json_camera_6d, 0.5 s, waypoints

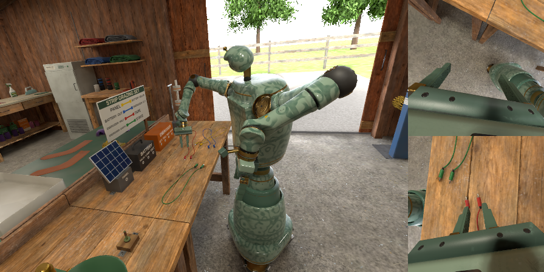R -126 63 1361, 10 99 -10, -99 10 2, 28. L 123 178 749, -15 90 42, 8 -41 91, 110. Base. Camera 669, -9 -91 -40
{"right": {"position": [-0.126, 0.063, 1.361], "rotation": [-0.029, -0.101, -0.994, -0.995, 0.099, 0.019], "gripper": 0.028}, "left": {"position": [0.123, 0.178, 0.749], "rotation": [-0.985, -0.173, 0.006, 0.077, -0.410, 0.909], "gripper": 0.110}, "base": [0.000, 0.000, 0.000]}

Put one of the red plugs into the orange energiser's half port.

{"right": {"position": [-0.126, 0.135, 1.373], "rotation": [-0.029, -0.101, -0.995, -0.995, 0.100, 0.019], "gripper": 0.028}, "left": {"position": [0.122, 0.179, 0.749], "rotation": [-0.985, -0.172, 0.006, 0.077, -0.411, 0.908], "gripper": 0.110}, "base": [0.000, 0.000, 0.000]}
